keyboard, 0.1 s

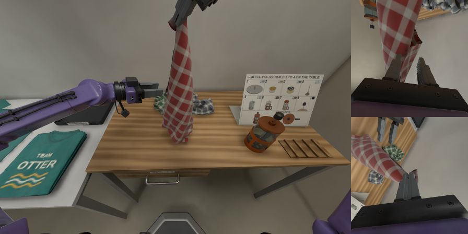R 12 32 388, -37 71 60, -64 -66 39, 2. L -72 253 409, 88 20 44, -45 0 89, 38. Base. Head 0 45. Camera 1404, 0 71 71, 100 0 0

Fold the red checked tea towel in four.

R> x1 L> d7 f2 w4
